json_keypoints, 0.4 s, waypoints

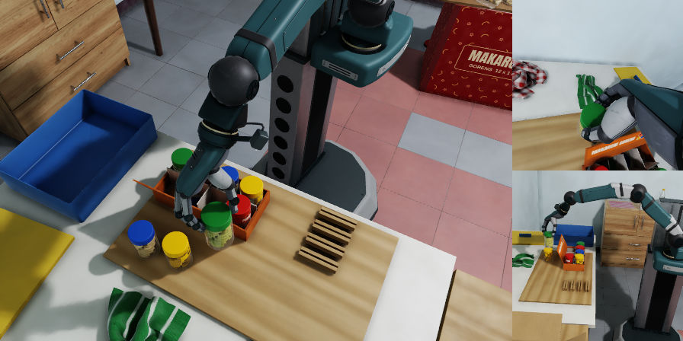R 146 -719 1021, 39 -2 -92, -45 -88 -17, 48, tips 15 16 124, 21 78 125, 4 79 125. Base. Camera 429 -975 1632, -37 49 -79, 79 61 0
{"arm": {"points": [99.2, -716.0, 1131.7, 161.5, -688.9, 1027.1, 130.7, -748.4, 1015.4], "thumb": [15.2, 15.6, 124.2], "index": [21.3, 77.9, 125.4], "middle": [3.7, 79.3, 125.5]}, "base": [0.0, 0.0, 0.000]}

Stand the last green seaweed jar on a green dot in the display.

{"arm": {"points": [60.4, -677.1, 1175.2, 120.2, -659.7, 1069.2, 93.9, -704.8, 1060.2], "thumb": [17.1, 35.6, 121.2], "index": [20.4, 64.5, 123.0], "middle": [4.8, 71.0, 123.3]}}
